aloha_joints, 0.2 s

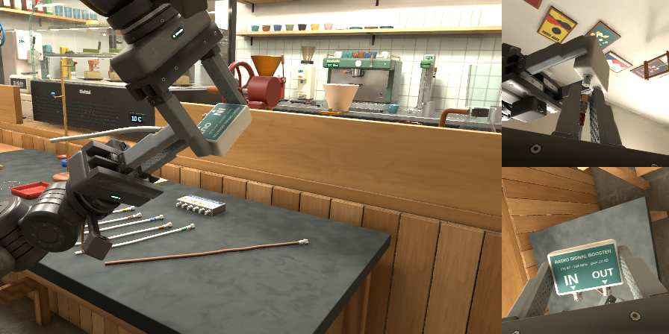R joints 143 0 -121 124 -69 9 117, 489 -136 294, 51 -30 -81, -85 0 -53, 69. L joints 13 -8 -15 107 -45 11 55, 477 -80 272, 27 -77 58, 91 0 -42, 12. Torso joints 693. Camera 130 -407 352, 82 52 -23, 54 -84 4
[0.233, -0.139, -0.270, 1.871, -0.786, 0.194, 0.962, 0.11, 2.489, 0.002, -2.114, 2.173, -1.202, 0.159, 2.049, 0.63, 0.693]

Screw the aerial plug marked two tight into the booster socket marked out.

[0.237, -0.145, -0.278, 1.861, -0.787, 0.195, 0.958, 0.00, 2.490, 0.002, -2.114, 2.173, -1.202, 0.159, 2.049, 0.54, 0.693]
